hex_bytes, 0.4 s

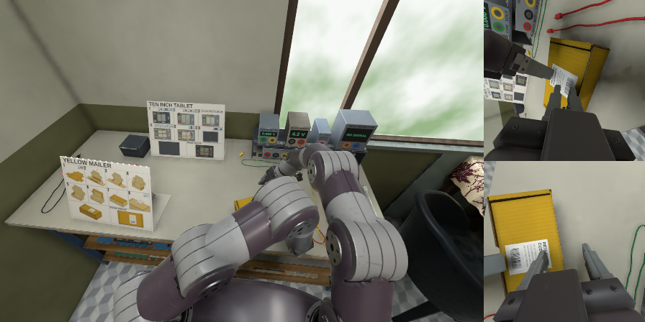R 100 705 501, -43 90 3, -26 -16 95, 68. L 119 702 386, -19 64 74, 17 76 -62, 16. Base. Camera 791, 0 72 69, 100 0 0

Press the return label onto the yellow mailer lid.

8028017F680080080046566477A7AD7F37FB80BD38800800800
